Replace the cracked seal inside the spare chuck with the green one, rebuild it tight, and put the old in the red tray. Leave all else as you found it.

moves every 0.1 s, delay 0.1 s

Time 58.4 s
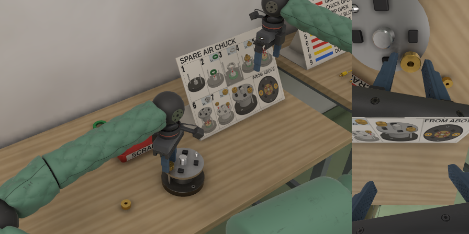C539 R572691552500600500567500574110e674668484 L489725466500600500450500414038e396682381

L500499498500556500500
L500498499500556500500e501519508
L501499499500555500500
L501499498500556500500e502518508
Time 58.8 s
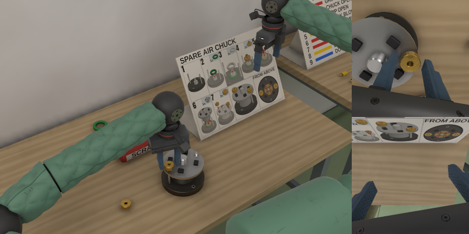C539 R572691552500600500567500574110e673668484 L489725466500600500402500480038e396690383

L501499498500556500500
L500498499500548500481e502513506
L500499499500527499500
hold
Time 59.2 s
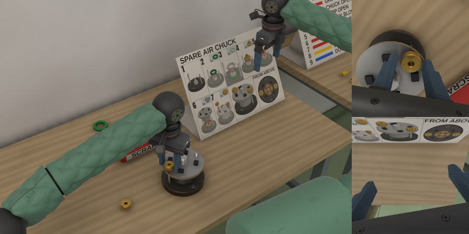C539 R572691552500600500567500574110e674668484 L489725466500600500415500552031e396696385

hold
hold
hold
L500499498500479500500
L500499498500457500500
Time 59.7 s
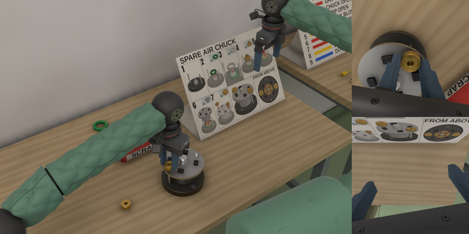C539 R572691552500600500567500574110e674668484 L489725466500600500414500551029e396697385

L500499498500448500500e502487499
L500499498500446500500
L500499498500443500500
L501499498500442500500e503485499
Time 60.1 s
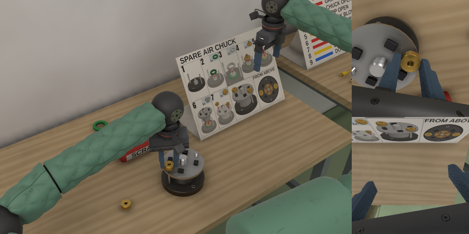C539 R572691552500600500567500574110e674668484 L489725466500600500403500476029e396691383

L501499498500443500500
L501499498500444500500e504483499
L501499498500443500500
L501499498500444500500e504484499
